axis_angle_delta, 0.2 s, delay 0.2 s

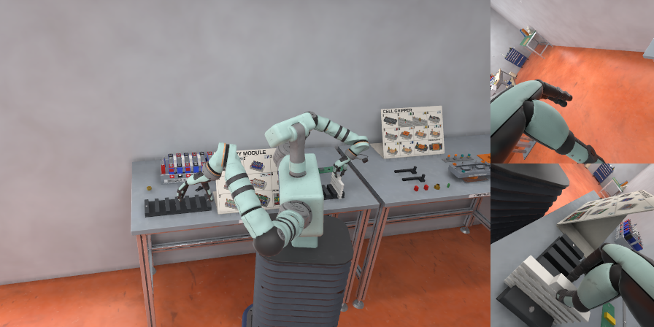R -231 -431 109, 0 0 -100, 97 26 0, 4, tips 13 27 104, 13 49 105, 5 37 56. L 398 299 456, 0 0 -100, -100 0 0, 81, tips 13 10 103, 18 -89 104, 3 -90 105. Base. Camera 219 1422 1287, 2 -85 -52, -100 -4 4

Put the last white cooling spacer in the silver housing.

right position: 0.7 -0.3 4.2; gripper: 0.0; thumb: 0.1 1.3 -0.4; index: 0.2 -1.2 -0.4; middle: 0.0 0.0 -0.2
left position: 0.0 0.0 0.0; rotation: -0.09 1.00 0.03 0.1
base: 0.0 0.0 0.0
